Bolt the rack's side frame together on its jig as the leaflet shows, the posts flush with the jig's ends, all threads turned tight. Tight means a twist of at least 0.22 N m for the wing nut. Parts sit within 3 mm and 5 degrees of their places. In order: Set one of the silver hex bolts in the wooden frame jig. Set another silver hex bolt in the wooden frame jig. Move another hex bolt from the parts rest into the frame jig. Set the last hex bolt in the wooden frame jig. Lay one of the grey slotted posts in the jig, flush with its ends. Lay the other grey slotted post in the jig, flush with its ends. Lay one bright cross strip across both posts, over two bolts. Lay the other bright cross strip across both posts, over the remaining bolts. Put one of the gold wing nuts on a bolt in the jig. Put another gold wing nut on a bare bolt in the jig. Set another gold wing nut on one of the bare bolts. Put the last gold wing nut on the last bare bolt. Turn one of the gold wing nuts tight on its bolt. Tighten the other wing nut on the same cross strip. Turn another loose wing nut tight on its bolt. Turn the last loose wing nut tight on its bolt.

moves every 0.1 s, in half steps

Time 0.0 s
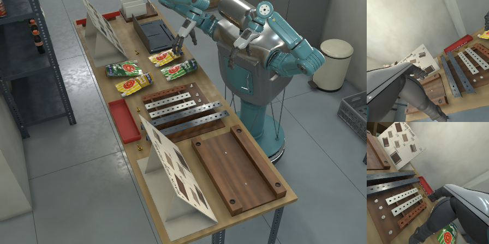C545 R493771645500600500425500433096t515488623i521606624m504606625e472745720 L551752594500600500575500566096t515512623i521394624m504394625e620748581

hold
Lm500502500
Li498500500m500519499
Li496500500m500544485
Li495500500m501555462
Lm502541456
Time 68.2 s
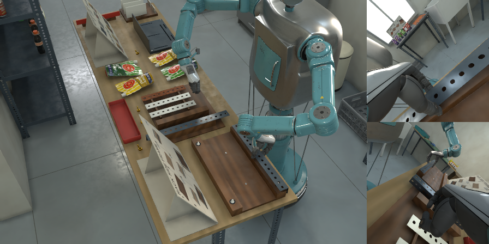C545 R501811613501600498538497407005t518533607i518562608m506544574e506740701 L572823523492600500409493459033t512497625i519449624m507449624e614750498

hold
hold
Lt506511499i499492501m502490502
Lt508515498m502491501
L500504500t511516497i498492500m502491500
Lt507512497i499492501m501494501
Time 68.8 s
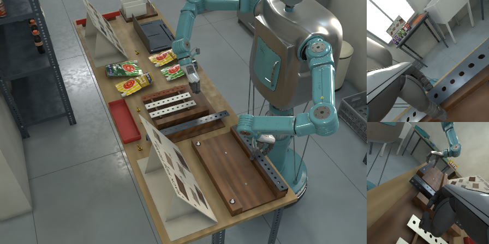C545 R501811614501600498538497407005t518533607i518562608m506544574e506740701 L572823523492600500409493459053t520510624i518444624m508441624e614750498

Lt498498500i501495501m498498501
Lt494491502i502497501
Lt494489502m497501500
Lt496493501
Lt497495500i501500500
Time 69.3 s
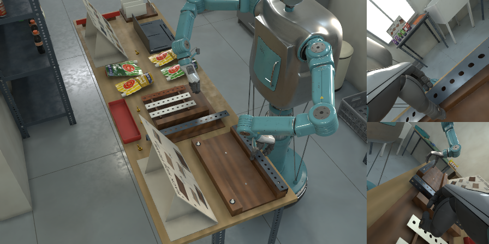C545 R501811613501600498538497407005t518533607i518562608m506544574e506740701 L572823523493600500409493459051t516505624i520439625m505439625e614750498

Lt497493500
Lt497491500
Lt497491500
L500500500t499492501
L497502499t501495501
L492502498t504494502
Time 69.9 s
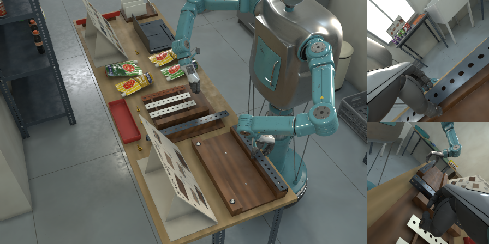C545 R501811613501600498538497407005t518533607i518562608m506544574e506740701 L571823523492600500409493459043t513498624i521439625m504439625e614750498

L491502496t507493501
L494504497t509495501
L495504496t509500500
Lt509503500
Lt506506499
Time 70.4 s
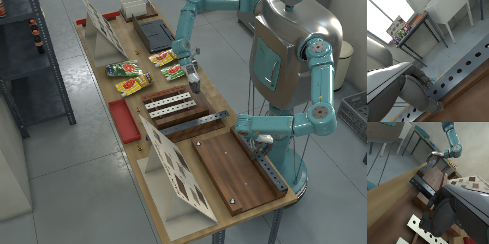C545 R501811614501600498538497407005t518533607i518562608m506544574e506740701 L570823523492600500409493459040t520494625i521439625m504439625e612750498

Lt500508499m500501500
L502504499t493507498m500502499
L504502503t493506499i500501501m500503499
L506500503t500504500
L505500502t505501501m500501500
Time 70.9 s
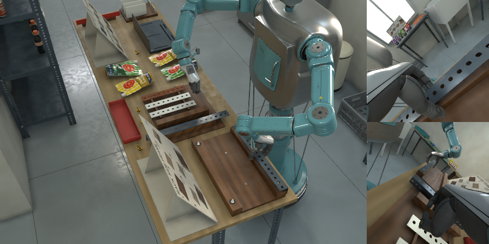C545 R501811613501600498538497407005t518533607i518562608m506544574e506740700 L570823523493600500409494459049t517503624i521439626m504440625e613750498

L504500500t506499500i500500499m500499500
hold
hold
Lt499499500m500499501
Lt496499501
L496500500t494498501
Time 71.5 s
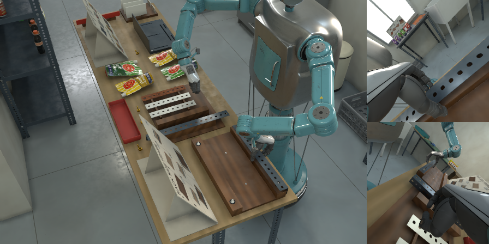C545 R501811613501600498538497407005t518533607i518562608m506544574e506740701 L571823523493600500409494459049t521503624i521440625m504439626e613750498

L493500499t493496501
L492500498t496498500
L494500497t503501500
L496504497t507502499
Lm500501499
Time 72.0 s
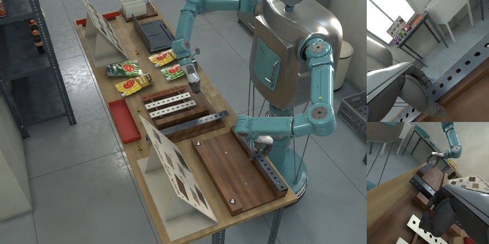C545 R501811613501600498538497407005t518533607i518562608m506544574e506740701 L570823523493600501409494459048t518502625i521439625m504439626e612750498

L500506500t504501500m500501498
L500506500m499502498
hold
L501502502
L504502503m500502501
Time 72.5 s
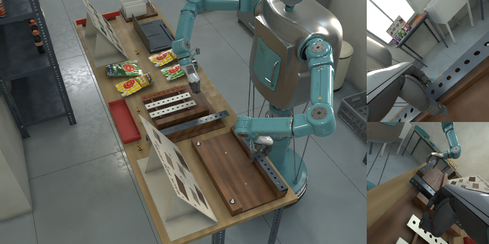C545 R501811613501600498538497407005t518533607i518562608m506544574e506740701 L570824523493600501409494459049t523503625i521439625m503439624e612751499

L505500502m501502502
Lm502501502
Lm501499500
hold
hold
L497500499
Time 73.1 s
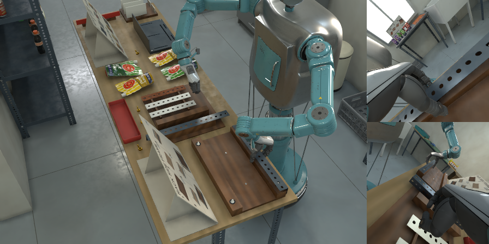C545 R501811613501600498538497407005t518533607i518562608m506544574e506740701 L570824523493600501409494459049t523503625i521439625m505440625e613751498

L495500498
L495500498
L496500497
L497500499m499500500
Lm499500499
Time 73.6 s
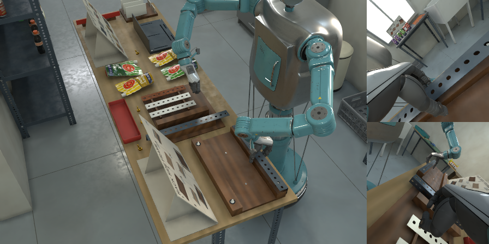C545 R501811613501600498538497407005t518533607i518562608m506544574e506740701 L570824522493600501409494459049t523503625i521439625m504439626e612751499

Lm499501499
Lm499502499
Li501501501m500503499
Lm501504499
L497500499i500502500m502504499
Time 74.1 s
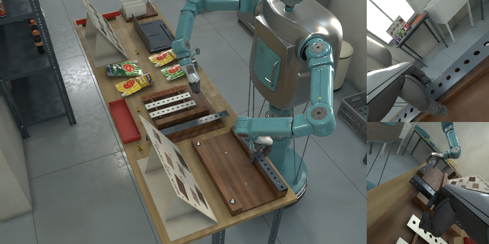C545 R501811613501600498538497407005t518533607i518562608m506544574e506740701 L570825522493600501409494459049t523503625i522439626m503439625e612751499

L495502498
Li499501499m502503500
L496504497i499500499m501503500
Li499498499m500502499
Li499499499m498503498
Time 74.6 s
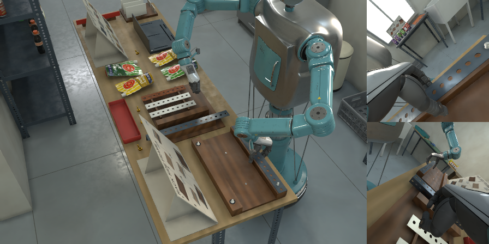C545 R501811614501600498538497407005t518533607i518562608m506544574e506740701 L569825522493600501409494459050t523503625i521438625m506439626e611751499

Li500500499m497503498
Li501501500m497504498
Lm498504498
Li501503501m500505498
Li501505501m502505498
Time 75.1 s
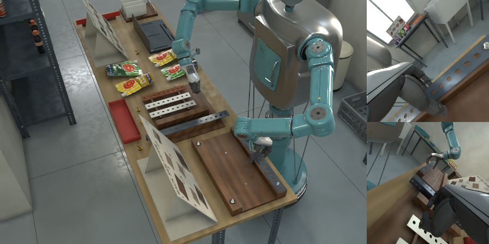C545 R501811613501600498538497407005t518533607i518562608m506544574e506740700 L569825522493600501409494459050t523503625i521438625m502439625e611751499

Li500506500m503505498
Lm503506498
Li498504498m503506498
Li498499499m502505499
Li498495500
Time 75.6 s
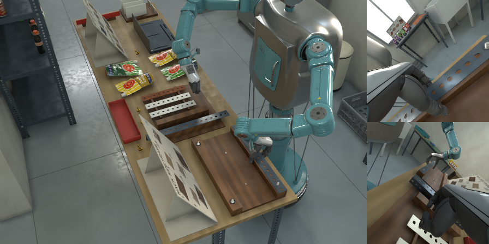C545 R501811614501600498538497407005t518533607i518562608m506544574e506740701 L569825522493600501409494459048t523503625i521440626m506440625e611751499

Li498494500m499504499
Li500496499m497503499
L504496500i501501499
L509492504i502503500m497503498
L509476504i501504500m498503498
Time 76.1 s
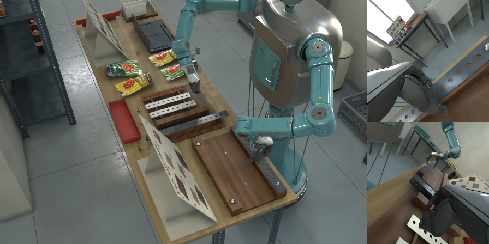C545 R501811613501600498538497407005t518533607i518562608m506544574e506740701 L570824523493600501409493459049t523503625i521437625m503441625e612751499

L502460504499498498500m499500499e506478494
L482454512499486498500m501498501
L458456527500472500500m502497501
L430466547498458501500
L408476561498446501500m501499501
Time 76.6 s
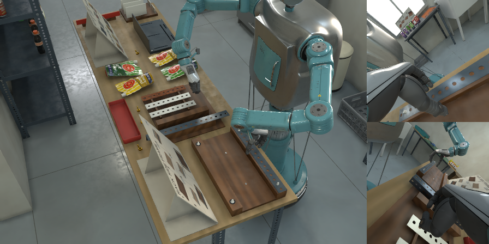C545 R501811613501600498538497407005t518533607i518562608m506544574e506740701 L564814527493600499416493446049t523503625i521439625m504440625e608748499

L395482567498440501500
L393488568498440501500
L394492570498442501500e428504531
L394496570498440501500e430502535
L393498568498440501500e433504540
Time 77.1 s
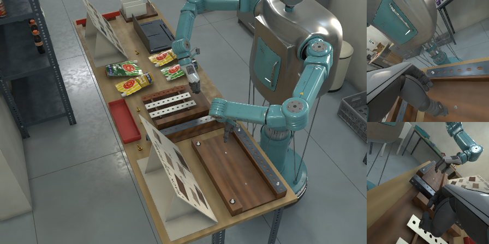C545 R501811613501600498538497407005t518533607i518562608m506544574e506740701 L534811546496600493460492409049t523503625i521439625m504439626e589750507

L392500569498440501500e436506545
L392502569498440501500e436506550
L391504567498440501500e436504554
L393508566498440501500e437504561
L396512564498442501500e440504566
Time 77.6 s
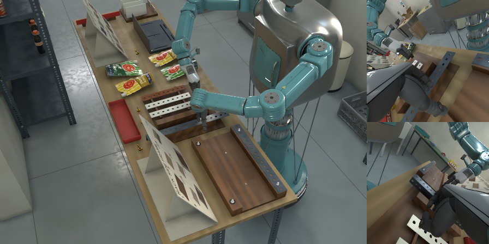C545 R501811613501600498538497407005t518533607i518562608m506544574e506740700 L506811564502600491513491401049t523503625i521439625m504439626e571751521

L420514549498456501500e455504556
L447514533496470502500e471504540
L470512516499482503500e487504523
L486510508499490503500
L495508503
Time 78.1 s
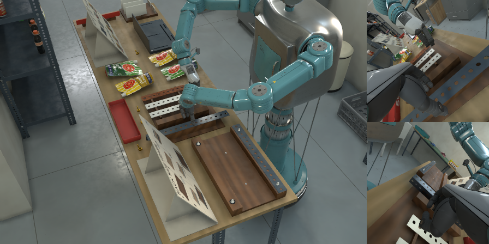C545 R501811613501600498538497408005t518533607i518562608m506544574e506740700 L493814572504599491538490408049t523503625i521439625m504439626e563752531

L498506501
L500504500500500500500
hold
hold
hold
hold
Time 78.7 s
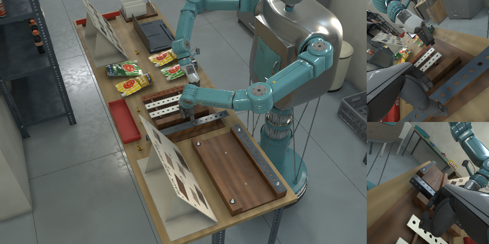C545 R501811613501600498538497407005t518533607i518562608m506544574e506740700 L493815573504599491539490408049t523503625i521439625m504439626e563752531

L500518504
L501534506
L501538506
L501530502
L500522500
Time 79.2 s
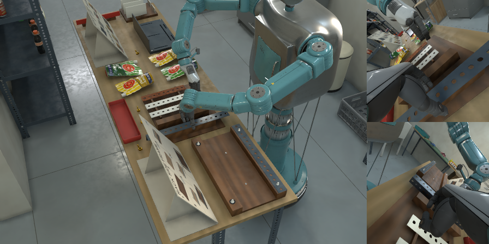C545 R501811613501600498538497407005t518533607i518562608m506544574e506740700 L493822573504599491539490408049t523503625i521439625m504439626e563756533

L500516500
hold
L500504500
hold
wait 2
Lt494487500i500509499m500509498
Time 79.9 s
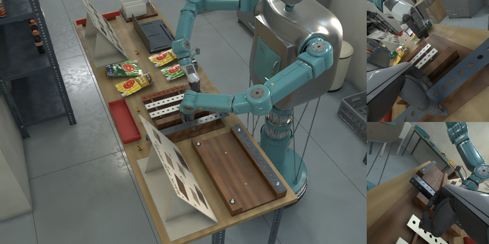C545 R501811613501600498538497407005t518533607i518562608m506544574e506740700 L493824574504599491539490408048t523503625i521439625m504439625e563757534

Lt493486500
Lt494489499
Lt495491499i500505499m500505498
Lt493486498i499507498m500507497
Lt492482498i499510497m501510496
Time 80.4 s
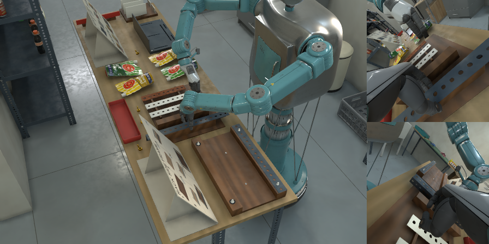C545 R501811613501600498538497407005t518533607i518562608m506544574e506740700 L493824574504599491539490408033t514493624i521446625m504445625e563757534

L500500500t493480498i499512495m501512494
Lt495479499m501513493
Lt497481500m501514491
hold
hold
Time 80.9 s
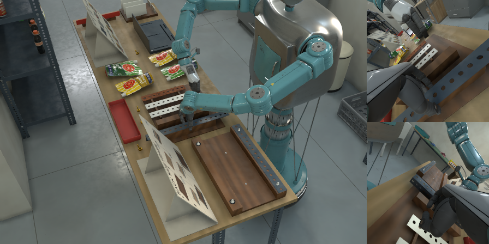C545 R501811614501600498538497407005t518533607i518562608m506544574e506740700 L493824574504599491539490409033t511495624i521448625m501448624e563757534

hold
L499494498
L500488500
L500480500
L499476503
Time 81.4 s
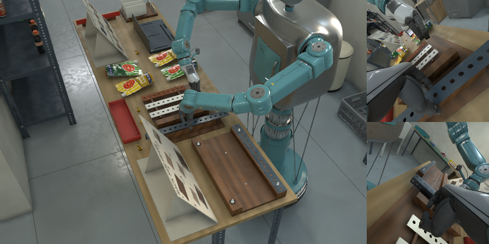C545 R501811613501600498538497407005t518533607i518562608m506544574e506740700 L493822574504599491539490408033t511495624i521448625m501448623e563757533

L499478503
L499484503
L499488503
L499492503500502500500
hold
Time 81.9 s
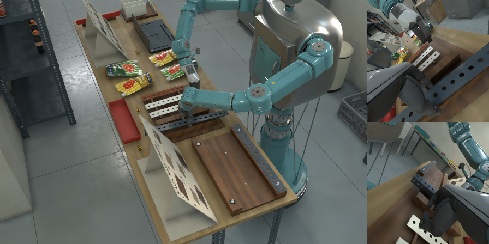C545 R501811613501600498538497407005t518533607i518562608m506544574e506740700 L492819574504599491538490408033t511495624i521448625m501448623e563755533

hold
L500498500
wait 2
L500490500
L500480500
L500466500
L504458503500498500500e500470484
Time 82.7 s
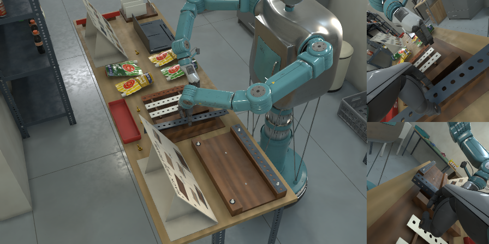C545 R501811613501600498538497407005t518533607i518562608m506544574e506740700 L492816574504599491538490408033t511495624i521448625m501448623e563754532

L516448512500490500500e509464470
L530438522500478500500
L546428530502470499500
L556420529502464499500
L562418519504462498500
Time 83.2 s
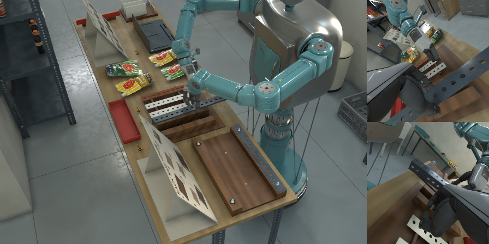C545 R501811613501600498538497407005t518533607i518562608m506544574e506740701 L500801579505600492553490416032t509495624i521448624m501448623e568742522

L565418504504462498500e543442452
L566430476504462498500e556448448
L561442449504460498500e571460442
L550464424504460498500e576478446
L534480407502462499500e578490451
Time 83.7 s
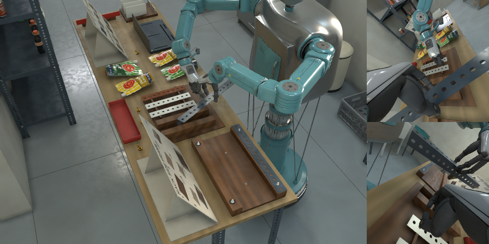C545 R501811613501600498538497407005t518533607i518562608m506544574e506740700 L517783571507600498582493443032t509495624i521448624m501448623e585731507

L522496397502462499500e576498460
L513508396502462499500
L505518398502462499500
L496522398502462499500
L488526400501462502500
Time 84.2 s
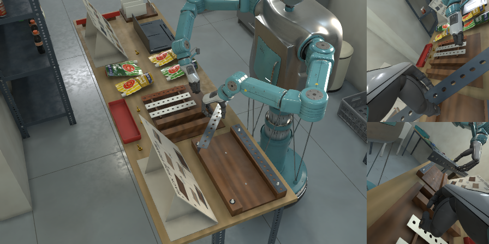C545 R501811613501600498538497407005t518533607i518562608m506544574e506740701 L520786544508600503596493474032t509495624i521448624m501448623e602733499

L481530401501462502500
L481536404501462502500
L477540406500462500500e508510498
L477544410498462501500e500510500
L476548413499462503500e496516502
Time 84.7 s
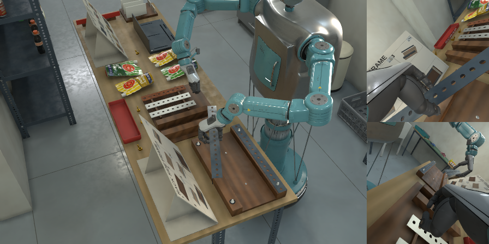C545 R501811613501600498538497407005t518533607i518562608m506544574e506740700 L515796519505600506599495509032t509495624i521448624m501448623e606737498

L482558419501462502500e495520503
L486562426501464502500
L492554447499472503500
L497540468499480503500
L501524486498488501500
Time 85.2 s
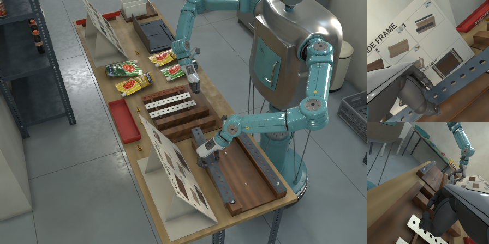C545 R501811613501600498538497407005t518533607i518562608m506544574e506740700 L512810503502600508594496535032t509495624i521448624m501448623e604743499

L503514494498494501500
L501504497500496500500
L501500497
L500498500
hold
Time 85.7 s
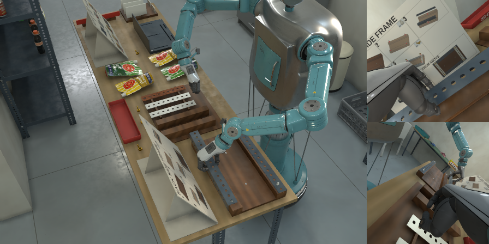C545 R501811613501600498538497407005t518533607i518562608m506544574e506740700 L512813501501600508592496540032t509495624i521448624m501448624e604744499

hold
hold
hold
L499494498499496503500
L498490496498490505500
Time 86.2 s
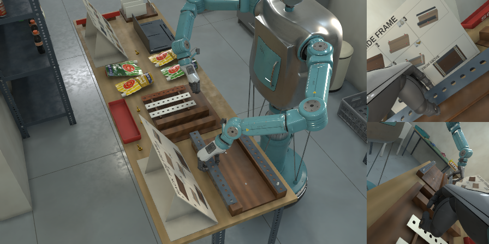C545 R501811613501600498538497407005t518533607i518562608m506544574e506740700 L512813501500600508591497540032t509495624i521448624m501448624e604744499

L499490498500492504500
hold
hold
L500498500
hold
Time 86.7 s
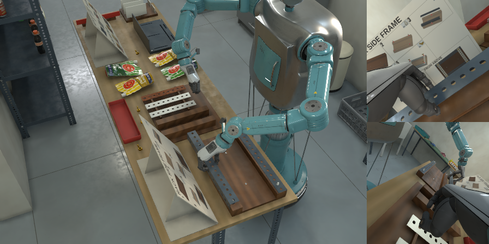C545 R501811613501600498538497407005t518533607i518562608m506544574e506740700 L512812500498600508590499544032t509495624i521448624m501448623e605744499

hold
L512506505501500502500
L523516508504502503500
L519524506
L508528502
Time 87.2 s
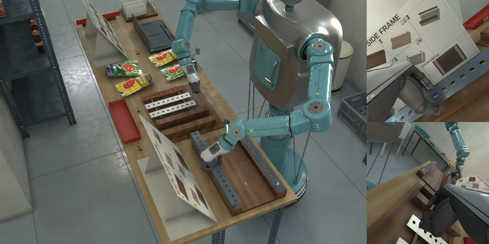C545 R501811613501600498538497407005t518533607i518562608m506544574e506740700 L515816502496600509590499543032t509495624i521448624m501448623e608745499

L504526503
L504518503
L503508501
hold
hold
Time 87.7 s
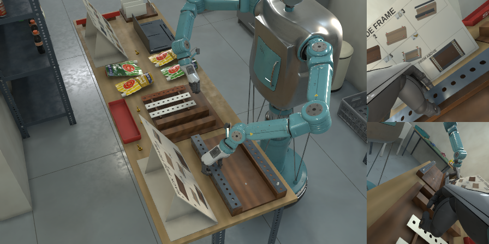C545 R501811613501600498538497407005t518533607i518562608m506544574e506740701 L515820502496600509590499543032t509495624i521448624m501448624e607747499

hold
L501500502
L501502502
L501506502
L502506499
L502504499
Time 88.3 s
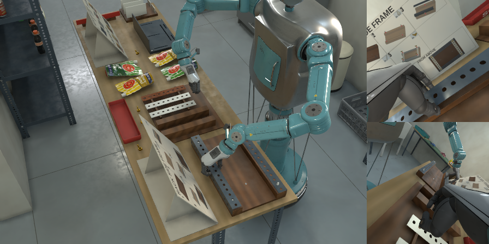C545 R501811613501600498538497407005t518533607i518562608m506544574e506740700 L515822502496600509590499543032t509495624i521448624m501448624e607748499

L502502499
L501502502
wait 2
Lt507509500i500492501m499494500
Lt512517499m499492499
Lt512519497i499492500m499492499
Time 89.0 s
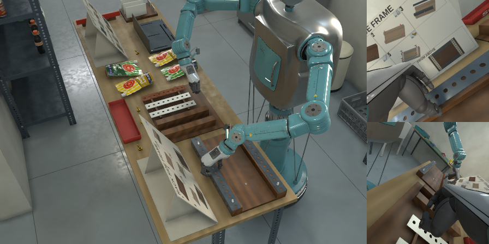C545 R501811613501600498538497407005t518533607i518562608m506544574e506740700 L515822502497600509590499543044t515503625i521443625m501443623e607748499

L502504499t508516496i500495500m499493500
Lt498499500i500498500m502498502
Lt495491502m503500502
Lt494488502
Lt497492501m502501501
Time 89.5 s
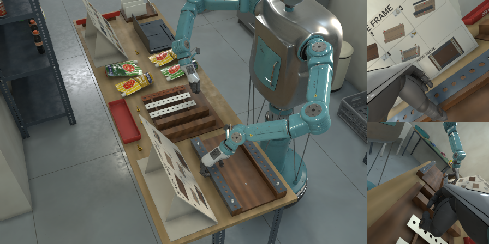C545 R501811613501600498538497407005t518533607i518562608m506544574e506740700 L515822502497600509590499543053t517506624i521439625m503438625e607748499

hold
hold
hold
Rt500499501i499501502m500500501
Rt500492509i498510511m499501511
Rt500477517i497526517m498509532
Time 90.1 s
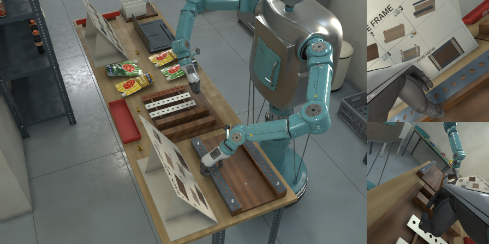C545 R501811613501600498538497407013t518528612i517568616m506543581e506740700 L515822502497600509590499543049t516503624i521439625m504439625e607748499

Rt500464516i501536513m497537547
Rt499467508i502531504m498559537
Rt497477499i505517498m499552517
Ri504506498m501528502
Rm501510499
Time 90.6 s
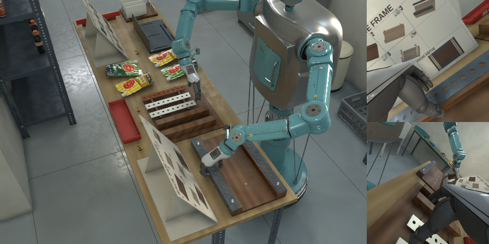C545 R501811613501600498538497407096t516490624i520602625m504603626e506740700 L515822502497600509590499543049t516503624i521439625m504439625e607748499

hold
Rm500502500
R495500498t500509502i500499500m500495500 L500496500
R482502492t500515502i500493500m500489500 L500484500
R465506485t500516501i500492499m500488500 L500470500e503480496
R448508478t500511500m500488500 L500456500
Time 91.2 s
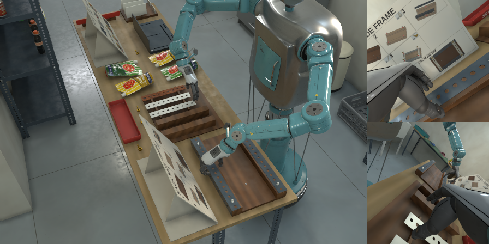C545 R498812612501600498538497407078t515502625i521594626m504596625e506741698 L515819502497600509590499543049t516503624i521439625m504439625e607746499

R430514471t500510499i501493499m500488500 L500450500
R415522464501500502500t500512500i500489500m500488500 L498452501
R414526462t500506500i500487500m500488500e498530415 L497460499
R436526473t500504500i500495500m500495500e503524428 L499474498
R462522484t500503500i500495500m500496500e504518452 L502484499
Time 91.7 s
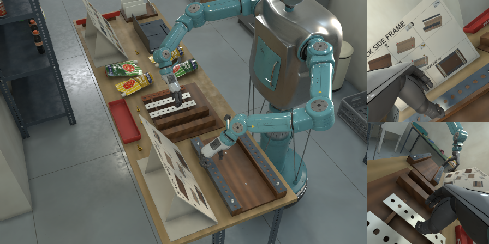C545 R478817604501600498538498408051t515514624i521580625m504579625e505749680 L515808502497600509590499543049t516503624i521439625m504439625e609742498

R481516494t500499500i500499500m500499500
R492512498t501508499i500493499m500496499
R495508498t500502500i500498500m500499500
Rt500510499i500494500m500497500
Rt500498501i500502501m500501501
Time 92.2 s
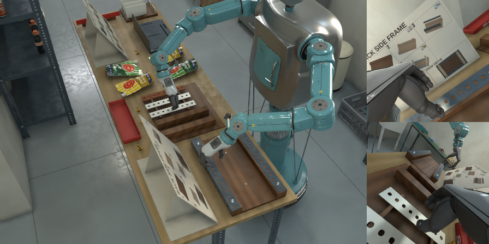C545 R475820603501600498538498408041t515520624i521575625m504576625e506751676 L515807502497600509590499543049t516503624i521439625m504439625e610742498

Rt500497500i500502500
Rm500501500
hold
hold
R501518506
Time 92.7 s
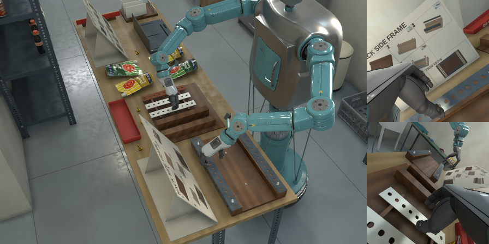C545 R476820603501600498538498408045t515517624i521577625m504577625e506751676 L515807502497600509590499543049t516503624i521439625m504439625e610742498

R501536511
R499538507
R498530501
R500520500 L500500500
R501514502
